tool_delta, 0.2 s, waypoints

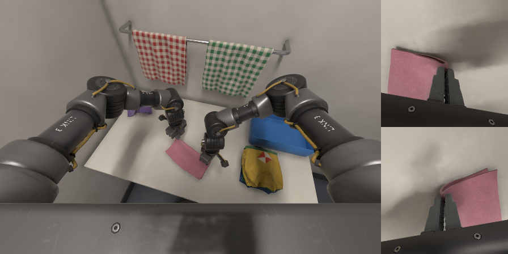R 94 703 267, 1 100 0, -64 0 -77, 5. L -74 704 406, 0 100 -1, 64 1 77, 4. Base. Head 0 56. Camera 758, 0 83 56, 100 0 0

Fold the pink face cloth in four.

R500478513500500500502 L500522513500500500497
